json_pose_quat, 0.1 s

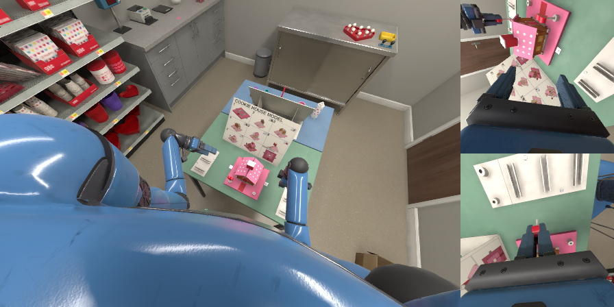R 425 -162 118, 0 -1 -100, -99 17 0, 11. L 449 252 193, 22 -77 -60, 10 63 -77, 80. Base. Camera 92 21 913, 46 15 -87, 31 -95 0
{"right": {"position": [0.425, -0.162, 0.118], "rotation": [0.004, 0.643, -0.766, 0.003], "gripper": 0.011}, "left": {"position": [0.449, 0.252, 0.193], "rotation": [0.121, -0.003, 0.896, -0.428], "gripper": 0.080}, "base": [0.000, 0.000, 0.000]}

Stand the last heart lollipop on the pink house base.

{"right": {"position": [0.396, -0.112, 0.117], "rotation": [0.003, 0.646, -0.763, -0.001], "gripper": 0.000}}
